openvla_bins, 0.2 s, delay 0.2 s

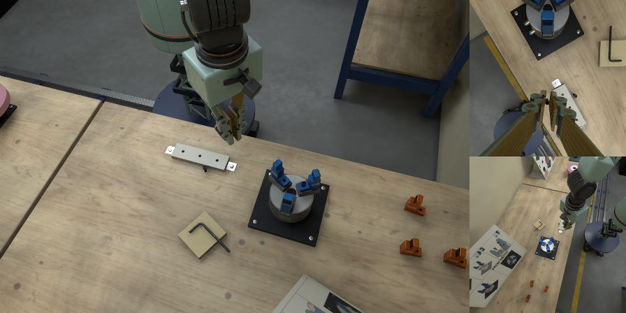R -8 -54 834, 6 53 85, -83 50 -25, 8. Camera 778, -6 -53 -85

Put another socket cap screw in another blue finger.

150 137 94 128 124 121 1
